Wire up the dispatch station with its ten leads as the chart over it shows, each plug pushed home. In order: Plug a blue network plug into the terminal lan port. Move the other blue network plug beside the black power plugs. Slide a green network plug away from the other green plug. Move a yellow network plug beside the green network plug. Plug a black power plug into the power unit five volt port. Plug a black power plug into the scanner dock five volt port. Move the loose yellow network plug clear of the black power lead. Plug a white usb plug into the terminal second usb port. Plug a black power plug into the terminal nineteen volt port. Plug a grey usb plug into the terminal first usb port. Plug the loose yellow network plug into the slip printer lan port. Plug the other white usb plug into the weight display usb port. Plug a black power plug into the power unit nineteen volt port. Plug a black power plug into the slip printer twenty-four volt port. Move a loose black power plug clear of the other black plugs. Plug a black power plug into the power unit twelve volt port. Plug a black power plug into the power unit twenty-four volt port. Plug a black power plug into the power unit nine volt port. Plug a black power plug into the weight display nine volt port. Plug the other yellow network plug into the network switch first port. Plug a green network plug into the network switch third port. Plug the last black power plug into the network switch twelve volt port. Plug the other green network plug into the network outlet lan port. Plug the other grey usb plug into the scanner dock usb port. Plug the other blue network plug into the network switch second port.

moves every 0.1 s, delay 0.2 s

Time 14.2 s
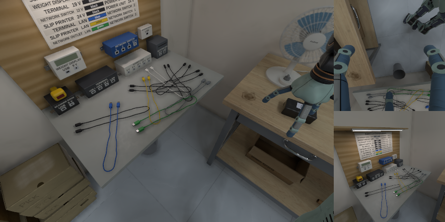C550 R601605335500600500401500487142t500418647i571541647m429541647e558512265 E493550

hold
E510492
E535474
E563453
E581439
E576442
E552461
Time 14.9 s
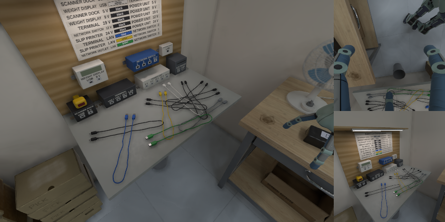C543 R617608316501600500400500503142t500418647i571541647m429541647e563515254 E502543

hold
hold
hold
hold
hold
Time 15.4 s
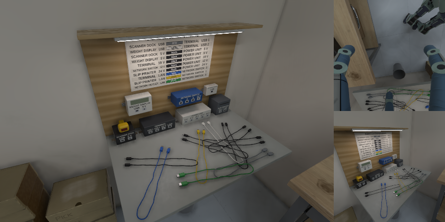C533 R633611286501600500403500525142t500418647i571541647m429541647e567518238 E515533

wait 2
B505499504
B512496512
B521493521
B531491529
B540489537
B546488544
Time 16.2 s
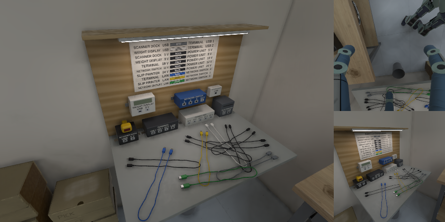C533 R633611286501600500403501526142t500418647i571541647m429541647e567518238 E515533

B552487550
B557486555
B561484558
B564484561
B568483564
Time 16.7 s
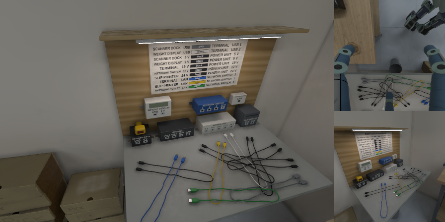C533 R633611286501600500403501526142t500418647i571541647m429541647e567518238 E515533

B568483564
B566484563
B564485561
B561485559
B556486554
